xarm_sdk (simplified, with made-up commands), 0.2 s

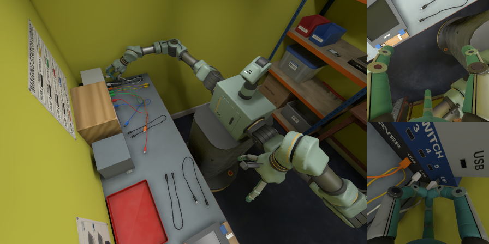R 553 -691 889, 70 -21 -69, 18 -88 45, 0, tips 0 -8 133, 5 3 131, -7 7 134. L 270 333 1126, 0 0 -100, 0 -100 0, 142, tips 0 82 147, 71 -41 147, -71 -41 147. Base. Camera 629 329 1714, -34 -45 -82, -86 49 9
right.set_servo_cartesian([553.0, -691.2, 889.5, 146.9, -34.8, 32.1])
right.set_gripper_position(2)
right.move_thumb(0.0, -8.4, 133.3)
right.move_index(5.1, 3.3, 131.1)
right.move_middle(-7.3, 6.8, 134.4)
left.set_servo_cartesian([269.7, 333.5, 1125.9, -179.8, -0.1, 0.0])
left.set_gripper_position(850)
left.move_thumb(0.0, 82.0, 146.6)
left.move_index(71.1, -41.1, 146.5)
left.move_middle(-71.1, -41.0, 146.5)
base.move(0.0, 0.0, 0.0)

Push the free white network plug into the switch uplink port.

right.set_servo_cartesian([557.0, -691.3, 890.7, 146.9, -34.9, 32.1])
right.set_gripper_position(0)
right.move_thumb(0.0, -0.3, 128.1)
right.move_index(-1.9, -1.2, 125.6)
right.move_middle(2.8, -2.1, 125.3)
left.set_servo_cartesian([269.9, 333.5, 1125.9, -179.8, -0.1, 0.0])
base.move(-0.1, 0.0, 0.0)
